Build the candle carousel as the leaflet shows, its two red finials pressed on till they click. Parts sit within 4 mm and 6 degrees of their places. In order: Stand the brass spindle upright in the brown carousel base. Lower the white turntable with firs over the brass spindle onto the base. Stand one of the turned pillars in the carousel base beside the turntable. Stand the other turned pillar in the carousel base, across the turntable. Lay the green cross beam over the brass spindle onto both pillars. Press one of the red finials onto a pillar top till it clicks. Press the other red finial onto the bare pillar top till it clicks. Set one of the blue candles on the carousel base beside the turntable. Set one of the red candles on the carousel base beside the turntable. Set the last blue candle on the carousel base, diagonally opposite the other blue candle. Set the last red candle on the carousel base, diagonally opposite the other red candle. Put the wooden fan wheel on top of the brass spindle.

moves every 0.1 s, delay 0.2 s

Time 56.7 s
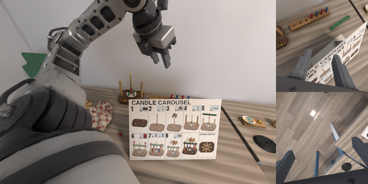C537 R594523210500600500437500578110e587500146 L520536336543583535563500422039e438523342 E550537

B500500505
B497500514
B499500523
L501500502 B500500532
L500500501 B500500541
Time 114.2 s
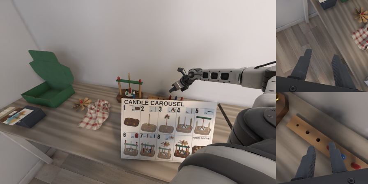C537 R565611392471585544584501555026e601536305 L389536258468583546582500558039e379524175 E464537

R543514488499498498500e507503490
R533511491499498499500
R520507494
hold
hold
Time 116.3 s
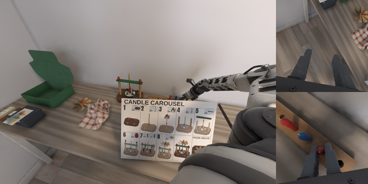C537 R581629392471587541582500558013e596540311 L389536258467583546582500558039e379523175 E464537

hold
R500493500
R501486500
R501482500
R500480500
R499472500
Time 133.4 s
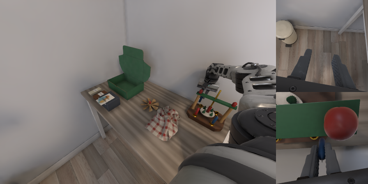C537 R612617382500600500418500557013e590542316 L389536258467583546582500558039e379524175 E464537

R503502495
R502502495
R502502495
R503501495
R502501495
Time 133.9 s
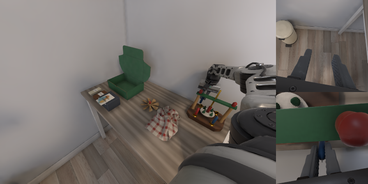C537 R613618380501600500418500557013e593541314 L389536258468583546582500558039e379524175 E464537

R502502496
R502503496
R501504497
R501505499
R500505500
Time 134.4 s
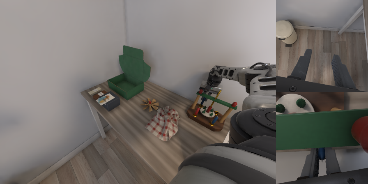C537 R614619378500600500418500557013e594540312 L389536258467583546582500558039e379524175 E464537

R500505500
R500506500
R500506500
R500506500
R500505500
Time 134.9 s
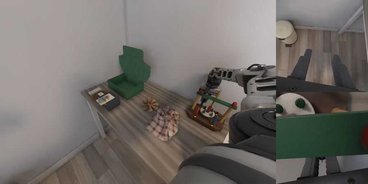C537 R614622378500600500418500557013e593542313 L389536258467583546582500558039e379524175 E464537

R500505500
hold
hold
R500501500500500500513
hold
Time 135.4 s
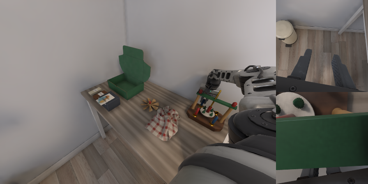C537 R614624378501600500418500557013e593542314 L389536258468583546582500558039e379524175 E464537

hold
hold
R500498500
R500491500
R500484500
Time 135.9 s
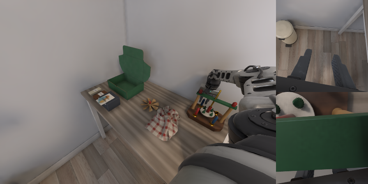C537 R614624378501600500418500557026e593542314 L389536258467583546582500558039e379524175 E464537

R500480500
R501478499
R504477496500503500500
R509479492500508500500
R515486486500512501500
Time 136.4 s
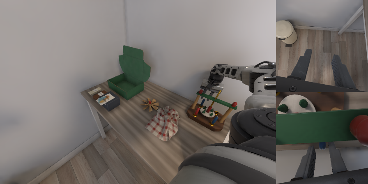C537 R615613377501600500419500558026e597538310 L389536258467583546582500558039e379524175 E464537

R519493483500514501500
R518497483500513500500
R514498487500511500500
R508499493
hold
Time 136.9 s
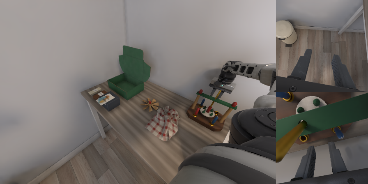C537 R624609369500600500435500576026e602534303 L389536258467583546582500558039e379524175 E464537

R500500500
hold
B499500499
B499500491
B500500475
R502500499500501500500 B501500458
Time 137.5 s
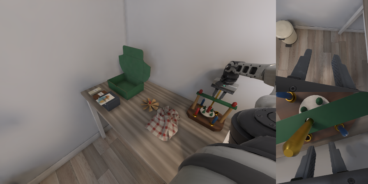C537 R624609368500600500435500576026e603534301 L389536258468583546582500558039e379524176 E464537

L501500502 B500500445
B500500437
R501500499 B500500434
B500500437
B500500445
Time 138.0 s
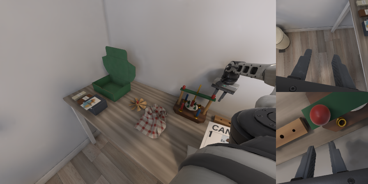C537 R624609368500600500436500577026e603534302 L390536258467583546582500558039e379523175 E464537

B500500458
R499500501 B500500474
L499500499
R498500501
hold
